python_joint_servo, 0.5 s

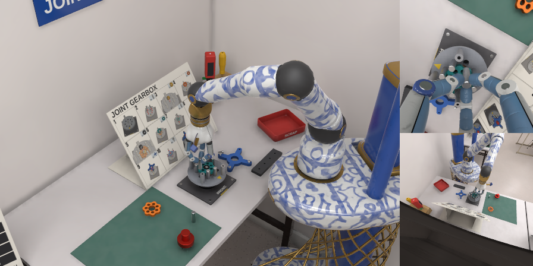R joints -42 38 -72 119 45 57 0, 434 -95 139, 0 0 -100, 59 -81 0, 9, tips 0 -12 146, 11 6 147, -11 6 147. Torso joints 580. Base. Camera 662 1025 1148, -16 -77 -62, -98 20 0
arm.servo_j([-0.742, 0.670, -1.265, 2.072, 0.778, 0.996, 0.004])
arm.gripper.move(0.009)
arm.move_thumb(0.000, -0.012, 0.146)
arm.move_index(0.011, 0.006, 0.147)
arm.move_middle(-0.011, 0.006, 0.147)
torso.move(0.580)
base.move(0.000, 0.000, 0.000)

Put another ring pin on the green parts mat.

arm.servo_j([-0.762, 0.671, -1.299, 2.061, 0.768, 1.027, 0.011])
arm.gripper.move(0.000)
arm.move_thumb(0.000, -0.006, 0.144)
arm.move_index(0.004, 0.002, 0.143)
arm.move_middle(-0.003, 0.002, 0.142)
